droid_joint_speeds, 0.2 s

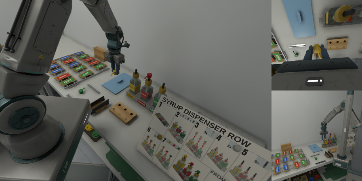R joints -56 33 14 105 -11 44 26, 254 461 202, 0 0 -100, 77 -64 0, 28. Torso joints 604. Base. Camera 384 -238 648, 0 77 -64, 100 5 6

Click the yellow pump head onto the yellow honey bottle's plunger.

[0.22, 0.02, -0.08, -0.52, 0.14, 0.48, -0.04, 1.00, 0.000, 0.000, 0.000, 0.00]
